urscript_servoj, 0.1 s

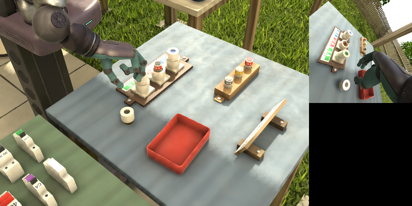R joints 0 27 -35 113 -107 -66 29, 478 -75 117, 29 1 -96, 37 92 12, 32, tips 15 24 124, 24 70 125, 7 71 125, -10 40 66, -21 39 60. Torso joints 683. Camera 937 -513 659, -46 54 -71, 79 62 -5
servoj([0.0044, 0.4734, -0.6161, 1.9803, -1.8730, -1.1574, 0.5140])
rq_move(171)
set_thumb([0.015, 0.024, 0.124])
set_index([0.024, 0.070, 0.125])
set_middle([0.007, 0.071, 0.125])
set_ring([-0.010, 0.040, 0.066])
set_little([-0.021, 0.039, 0.060])
set_torso([0.683])

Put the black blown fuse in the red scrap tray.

servoj([-0.0147, 0.4085, -0.6057, 2.1113, -1.6998, -1.0487, 0.5143])
rq_move(168)
set_thumb([0.015, 0.023, 0.124])
set_index([0.024, 0.071, 0.125])
